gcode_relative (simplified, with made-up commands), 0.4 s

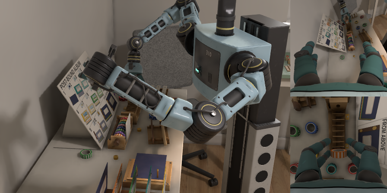R 283 -385 91, 17 36 -92, 90 -43 0, 36, tips 19 -26 131, 19 26 131, -19 27 131, -19 -27 131. L 510 78 360, -20 -85 -48, -82 42 -40, 112, tips 19 66 131, 19 -66 131, -19 -66 131, -19 66 131. Base. Camera 731 1186 814, -28 -86 -42, -95 31 0

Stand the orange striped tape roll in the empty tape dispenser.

T1 G91 G1 X0.2 Y0.0 Z-14.0 A-0.3 B0.2 C0.0 S35.7
T1 M100 (middle) 0.0 -1.0 0.0
T1 M100 (ring) 0.0 1.3 -0.1
